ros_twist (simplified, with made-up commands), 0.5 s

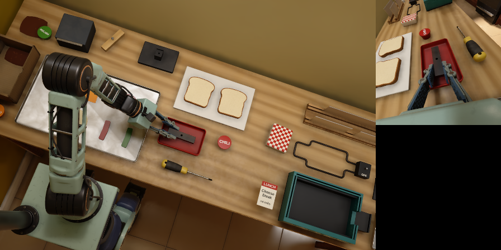R 367 -213 36, -3 -78 -63, -100 3 0, 25. Base. Camera 42 -223 1327, 27 -3 -96, 29 -95 11

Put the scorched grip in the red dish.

twist: {linear: {x: -0.001, y: 0.000, z: -0.017}, angular: {x: -0.01, y: 0.00, z: 0.00}}
gripper: {position: 0.000}
cmd_vel: {linear: {x: 0.000, y: 0.000}, angular: {z: 0.000}}
